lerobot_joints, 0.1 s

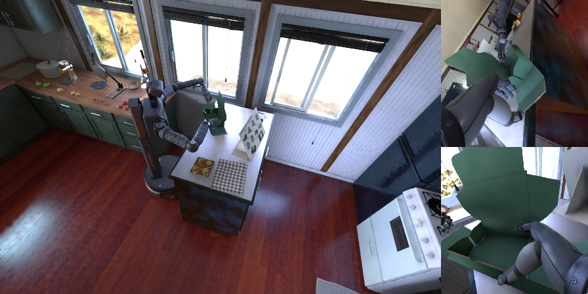R joints 90 50 -96 112 49 -26 100, 569 -35 74, 5 76 -64, 99 4 13, 96, tips 16 -15 121, 21 108 123, 5 109 124, -7 110 118, -29 102 103. L joints 70 60 -53 79 120 -77 -83, 581 309 80, 34 -21 -92, 6 98 -20, 37, tips 15 -21 124, 21 -73 125, 4 -73 126, -12 -74 122, -27 -76 109. Torso joints 615. Base. Camera 194 -1512 1327, 20 65 -73, 97 -25 4
{"right_j1.pos": 89.6, "right_j2.pos": 49.5, "right_j3.pos": -96.1, "right_j4.pos": 111.9, "right_j5.pos": 49.3, "right_j6.pos": -26.0, "right_j7.pos": 99.9, "right_grip.pos": 100, "right_thumb_x.pos": 16.4, "right_thumb_y.pos": -15.1, "right_thumb_z.pos": 121.3, "right_index_x.pos": 21.1, "right_index_y.pos": 107.7, "right_index_z.pos": 123.3, "right_middle_x.pos": 5.3, "right_middle_y.pos": 108.7, "right_middle_z.pos": 124.0, "right_ring_x.pos": -7.1, "right_ring_y.pos": 110.4, "right_ring_z.pos": 118.3, "right_little_x.pos": -28.5, "right_little_y.pos": 102.5, "right_little_z.pos": 103.3, "left_j1.pos": 69.6, "left_j2.pos": 60.0, "left_j3.pos": -53.1, "left_j4.pos": 79.0, "left_j5.pos": 119.8, "left_j6.pos": -77.4, "left_j7.pos": -83.0, "left_grip.pos": 39, "left_thumb_x.pos": 14.6, "left_thumb_y.pos": -20.7, "left_thumb_z.pos": 124.5, "left_index_x.pos": 21.0, "left_index_y.pos": -73.2, "left_index_z.pos": 125.4, "left_middle_x.pos": 4.1, "left_middle_y.pos": -72.8, "left_middle_z.pos": 125.8, "left_ring_x.pos": -12.3, "left_ring_y.pos": -74.1, "left_ring_z.pos": 121.7, "left_little_x.pos": -27.5, "left_little_y.pos": -75.8, "left_little_z.pos": 109.2, "t1.pos": 615.1, "forward.pos": 0.0, "left.pos": 0.0, "turn_left.pos": 0.0}

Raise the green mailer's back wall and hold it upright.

{"right_j1.pos": 89.6, "right_j2.pos": 49.0, "right_j3.pos": -97.3, "right_j4.pos": 110.8, "right_j5.pos": 51.8, "right_j6.pos": -25.3, "right_j7.pos": 99.3, "right_grip.pos": 100, "right_thumb_x.pos": 15.1, "right_thumb_y.pos": -14.7, "right_thumb_z.pos": 121.4, "right_index_x.pos": 21.1, "right_index_y.pos": 106.8, "right_index_z.pos": 123.3, "right_middle_x.pos": 3.6, "right_middle_y.pos": 108.7, "right_middle_z.pos": 124.0, "right_ring_x.pos": -12.8, "right_ring_y.pos": 104.0, "right_ring_z.pos": 121.6, "right_little_x.pos": -28.3, "right_little_y.pos": 102.8, "right_little_z.pos": 103.2, "left_j1.pos": 69.9, "left_j2.pos": 59.3, "left_j3.pos": -53.2, "left_j4.pos": 78.1, "left_j5.pos": 119.5, "left_j6.pos": -77.6, "left_j7.pos": -83.2, "left_grip.pos": 39, "left_thumb_x.pos": 14.6, "left_thumb_y.pos": -20.4, "left_thumb_z.pos": 124.5, "left_index_x.pos": 21.0, "left_index_y.pos": -72.5, "left_index_z.pos": 125.6, "left_middle_x.pos": 4.1, "left_middle_y.pos": -72.8, "left_middle_z.pos": 125.8, "left_ring_x.pos": -12.3, "left_ring_y.pos": -74.6, "left_ring_z.pos": 121.7, "left_little_x.pos": -27.3, "left_little_y.pos": -76.1, "left_little_z.pos": 109.3, "t1.pos": 614.6, "forward.pos": 0.0, "left.pos": 0.0, "turn_left.pos": 0.0}
